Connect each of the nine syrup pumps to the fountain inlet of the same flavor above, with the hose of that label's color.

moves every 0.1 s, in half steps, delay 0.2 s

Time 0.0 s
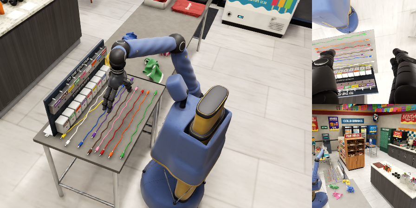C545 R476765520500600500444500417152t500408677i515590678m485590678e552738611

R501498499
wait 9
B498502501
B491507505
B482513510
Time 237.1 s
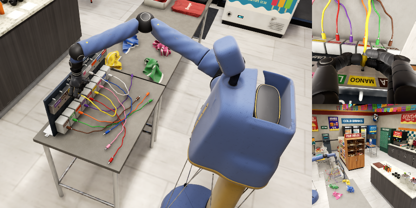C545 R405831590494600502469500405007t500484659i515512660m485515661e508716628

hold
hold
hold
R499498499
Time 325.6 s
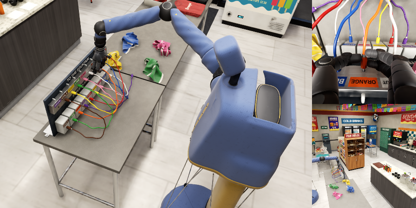C545 R430833660493600503462500408008t500484658i515511660m485517661e541715665

Rt500522486i500481488m500479488
Rt500524484i500479487m500477487
R499498499
R494496500
R493496499
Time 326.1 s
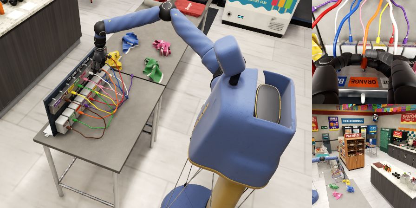C545 R430833660493600503462500408007t500484658i515511660m485517661e541715665

R492498500
hold
hold
hold
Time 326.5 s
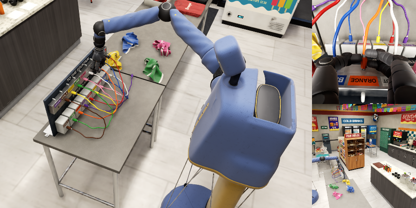C545 R429833660493600503462500408007t500484658i515511660m485517661e540716664

R493498502
R487498502500500500500
R484498502501500501500
R480496506500500503500e480504486
R476498508500500503500
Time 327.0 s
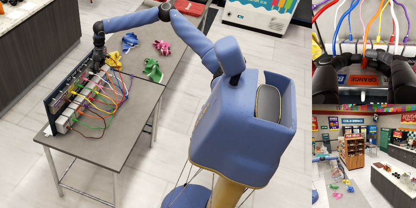C545 R428833661492600504462500408007t500484657i515511660m485517661e539716664

R473498508
hold
hold
R493500502t500523485i500480488
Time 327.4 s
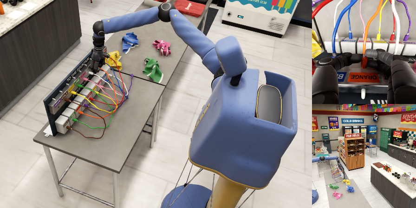C545 R427833661491600504462500408008t500484657i515511660m485517661e538716663

R503500497t500517490i500487492m500484491
R503500497t500503497i500501497m500496496
Rt500493501i500510500m500504499
R501498496t500492502i500512501m500505500
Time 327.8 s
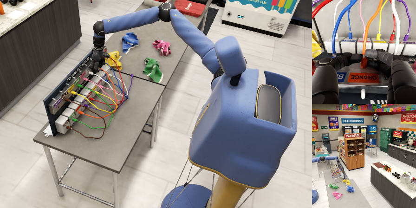C545 R427833661491600504462500408009t500483657i515512659m485517661e539715664

Rt500492503i500511502m500505500
Rt500496501i500505501
Rt500499500i500501500m500501500
Rt500501500i500499500
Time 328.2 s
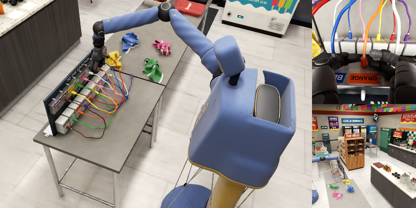C545 R426833661491600503462500408026t500475659i515523660m485523660e540715664

hold
Rt500501500
R503496497
hold
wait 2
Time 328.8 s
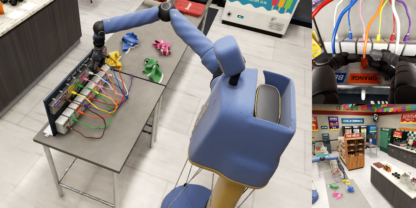C545 R427833661491600503462500408024t500476659i515523660m485523660e540715664

R508478494500500497500t500499500
R520456491498500493500
R531440493495504490500i500501500
R541438503494510489500
R556454525495520490500e521482509
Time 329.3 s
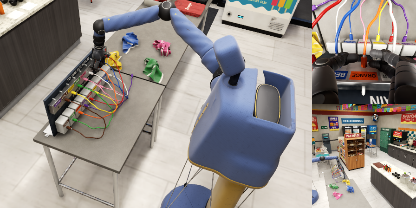C545 R430827660494600502462500408025t500475659i515523660m485523660e541711664

R569476549498532493500e543494527
R581490566498540496500e564508543
R587496574499544499500e574516550
R589496578500546500500e575518549
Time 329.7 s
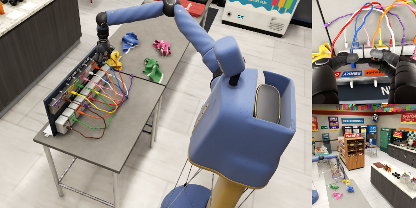C545 R442820668500600500445500416026t500475659i515523660m485523660e552709671

R588498575500548500500e573520545
R587504574501548499500e572526540
R586512573501548499500e570528536
R584528571499550499500e565534534
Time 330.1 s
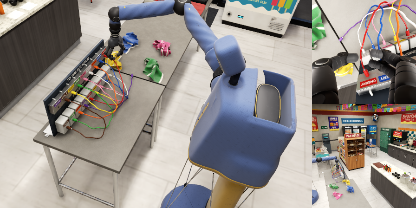C545 R461820685499600500420499440026t500475659i515523660m485523660e571712681

R578544568499550499500e557540529
R567566560501548499500e546546524
R555584547503544500500e533552520
R539596531504538501500e519554515
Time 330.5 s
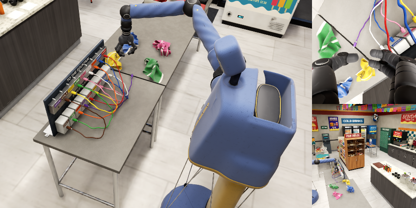C545 R478828701500600499404500474026t500475659i515523660m485523660e585720688

R527604520507530501500e505554510
R519602509513518501500e495552506
R510592501516508501500e487542502
R503570497513502501500e480528498
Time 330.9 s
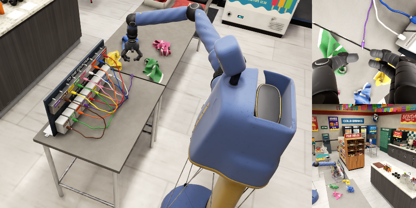C545 R486850708501600503400501499026t500475659i515523660m485523660e588730691

R500544494510500501500e483522498
R501520496e490516499
hold
hold
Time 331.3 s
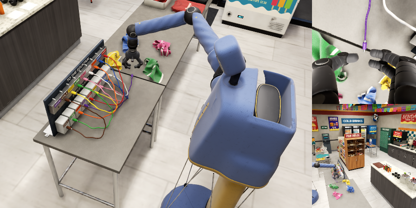C545 R486864708501599511400501502026t500475659i515523660m485523660e585734691

hold
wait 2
R500496497
hold
R500496497
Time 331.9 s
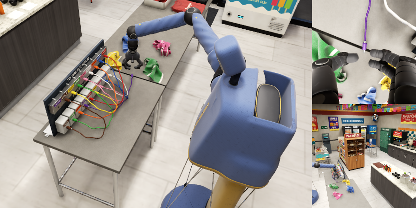C545 R486864708500599512400500502026t500475659i515523660m485523660e585734691

hold
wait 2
R503520497
R501546496497500500500
R501570496494500500500
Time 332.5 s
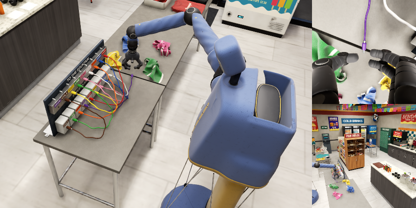C545 R486866708500599512400500502026t500475659i515523660m485523660e585735691

R498578496493498502500e473544494
R501574496e477536495
R501556496499500501500
R503536497
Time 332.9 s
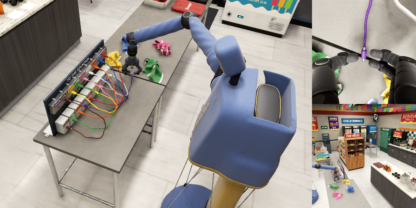C545 R486883708501600507400501501026t500475659i515523660m485523660e580742690

R501522499
R501508499
hold
Ri500500501
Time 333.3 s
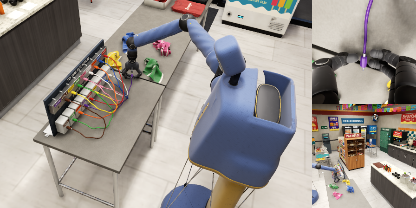C545 R486889708500600507400500501025t500475659i515523659m485523660e579746689

hold
Rt500505500i500497501m500496500
R503498497i500496501m500495500
Rt500505500i500496501m500495500
Rt500503500i500496501m500495500
Rt500503500i500496501m500495500
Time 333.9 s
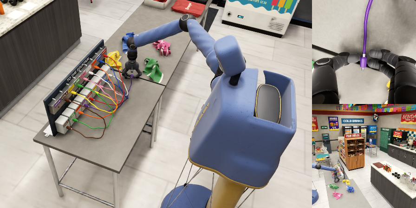C545 R486889708500600507400500501018t500479659i515520659m485519660e579746689

Rt500498500i500496501m500501500
Ri500496501m500501500
Ri500496501
Ri500496501
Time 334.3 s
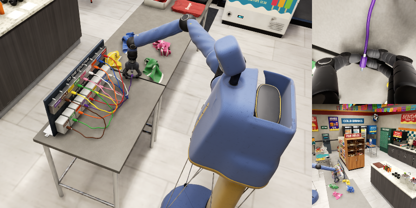C545 R486889708500600507400500501014t500480659i515515659m485517661e579746689

Rt500505498i500498499m500496498
Rt500515492i500492495m500488494
Rt500523486i500485491m500482490
Rt500524484i500482489m500480488
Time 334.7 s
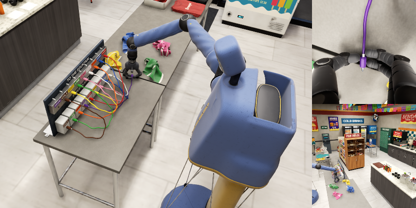C545 R486889708500600507400500501012t500480658i515512659m485517660e579746689

Rt500523485i500481489m500480488
Rt500522486
Rm500479488
Rt500522486
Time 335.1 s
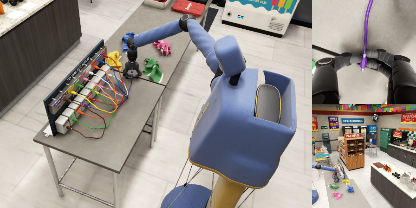C545 R486889708500600507400500501008t500484657i515512659m485516659e579746689

R500494497
R500474494497500500500
R504448490494500500500
R512422484493498502500e524466506
R522410474492496500500e531462508
R536420468493492499500
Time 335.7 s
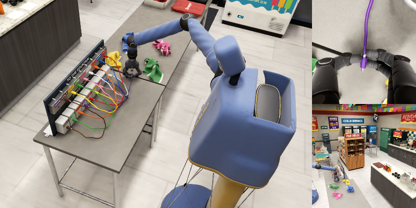C545 R486882707500600504400500501008t500484657i515512659m485516660e583741691

R547446468496490499500
R542468476497492497500
R533482482499494499500
R539484473499490499500
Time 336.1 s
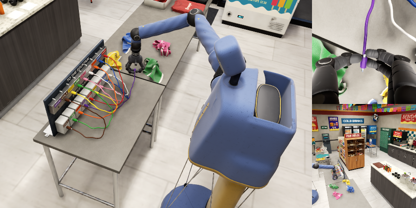C545 R494868701499600501400499495008t500484657i515512659m485516660e595736693

R555478462499488499500
R572468444500484500500e568496509
R583464427500480500500e575496508
R581462411499478499500e569500505
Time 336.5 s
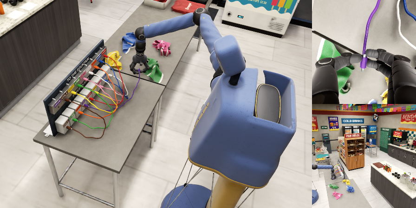C545 R504864695500600500401500488008t500484657i515512659m485516660e607736695

R572464403499478499500e558504503
R558466395499478499500e538502500
R546466387499480499500e523498499
R536466383498480496500e500494500
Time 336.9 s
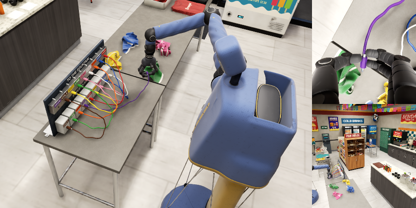C545 R520856676499600501404499472008t500484657i515512659m485516660e622735696

R526464379498480496500e483488500
R511464378499482499500e463480498
R498464377499482499500e438472493
R480460379497480497500e418466491
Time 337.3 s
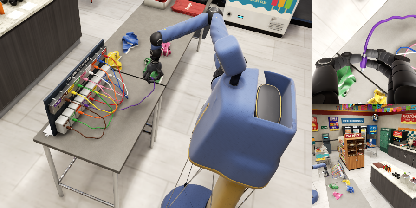C545 R527849651499600501409500458008t500484657i515512659m485516660e618732696

R463460385497480497500e398462483
R446460391499482499500e389458478
R431458399499482499500e385456471
R422460407499482499500e386458464
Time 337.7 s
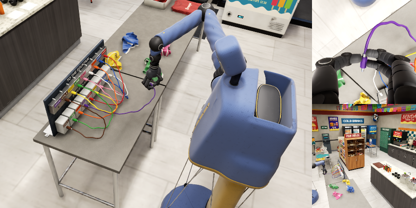C545 R522842627500600501416500446008t500484657i515512659m485516660e596723692

R413460415497484500500e390462456
R409462419499484501500
R407462423499484501500
R409462425500486500500e404474448
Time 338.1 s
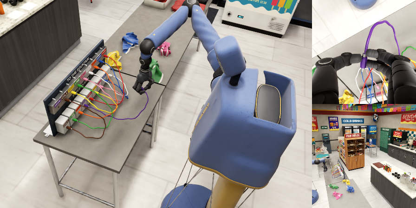C545 R505834608500600500423501436008t500484657i515512659m485516660e569714681

R409462425500486500500e406468439
R409464422499486501500e413472437
R407462423499484501500e419478437
R407466426499484501500e420482433
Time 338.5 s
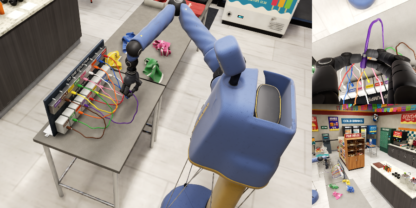C545 R485826592501600501431501427008t500484657i515512659m485516660e548706667

R405470426500484503500e421478426
R402478429502484504500e427454412
R400482434502484504500e431458410
R401488436502484504500e433484417
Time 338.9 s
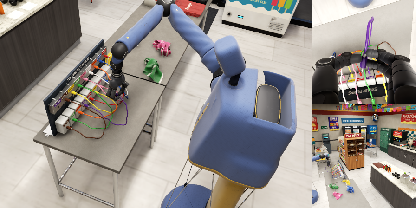C545 R464820576500600500440500420008t500484657i515512659m485516660e530699649

R396494441503482506500e434502421
R394502444502482507500e434510418
R392508445503482508500e437516418
R391512447503480508500e440520415
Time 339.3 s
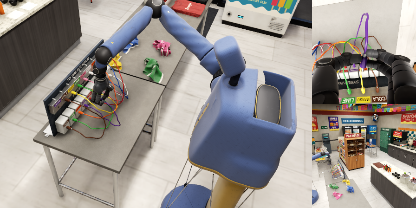C545 R441818562498600502451501413008t500484657i515512659m485516660e515696629

R390516451503482508500e442526415
R389526466503484508500e445542424
R393540485502488507500e449558435
R408550507e456566450
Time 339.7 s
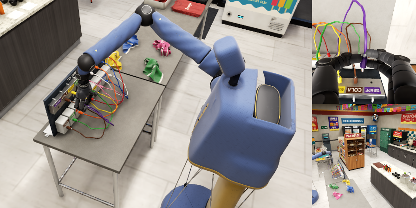C545 R417821551494600503464500407008t500484657i515512659m485516660e503701610

R423550521e466560460
R441536524502500504500
R460516520
R479504511
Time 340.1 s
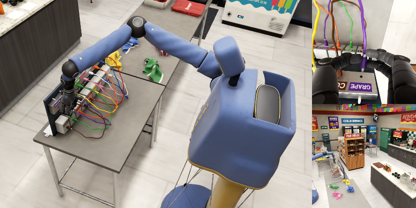C545 R397832553492600503467500406008t500484657i515512659m485516660e495712600

hold
hold
hold
hold
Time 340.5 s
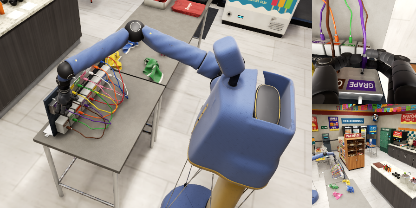C545 R393833555491600503467500405008t500484657i515512659m485516660e495713599

hold
R503500497
hold
hold
hold
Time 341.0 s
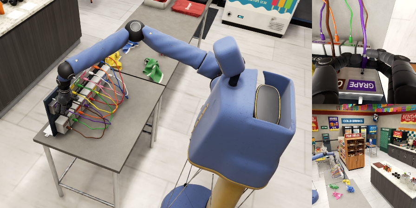C545 R393834555491600504467500405008t500484657i515512659m485516660e495714599

R500494500498498496500
R499490501497498492500
R497492500496500493500
R496496499
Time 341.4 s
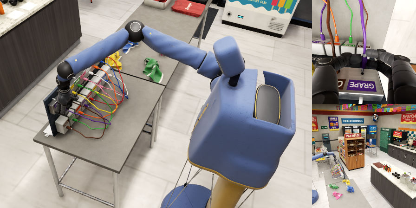C545 R393833555494600502468500405008t500484657i515512659m485516660e494714598

R496498502
R496496502
R496496502
R494498500
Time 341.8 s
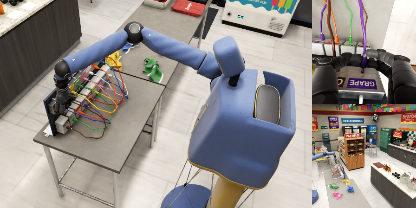C545 R392833556495600501468499405008t500484657i515512659m485516660e494715597

hold
hold
hold
R497496500501500501500
